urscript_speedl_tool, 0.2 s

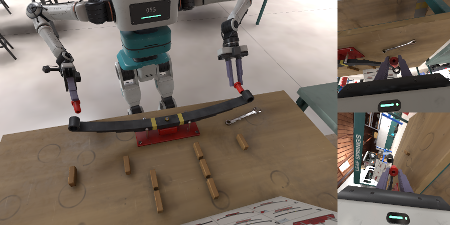R -368 611 587, 42 14 -90, -23 97 4, 32. L 334 613 727, 16 71 -69, 97 0 23, 32. Base. Camera 743, 2 75 66, 100 -3 0

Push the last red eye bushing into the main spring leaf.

speedl(in_tool([-0.016, -0.017, -0.007, 0.40, 0.67, 0.69]), a=5) # right
rq_move(255) # right
speedl(in_tool([0.001, 0.002, 0.004, 0.00, 0.00, 0.00]), a=5) # left
rq_move(255) # left
set_base([0.000, 0.000, 0.00])
